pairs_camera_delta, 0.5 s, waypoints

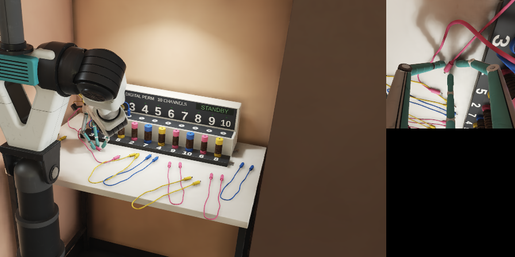R -397 72 1758, 10 97 23, 67 -24 70, 27, tips 0 -20 200, 17 10 199, -18 10 199. Base. Camera 864, 8 -90 -43

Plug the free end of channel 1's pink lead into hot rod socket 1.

position x=-2 y=+20 z=+8 rotation rx=+0.0 ry=+0.1 rz=+0.1 grip=-9 thumb thumb_x=+0 thumb_y=+5 thumb_z=+0 index index_x=-3 index_y=-2 index_z=+0 middle middle_x=+5 middle_y=-2 middle_z=+1 | base forward=+0 left=+0 turn_left=+0.0
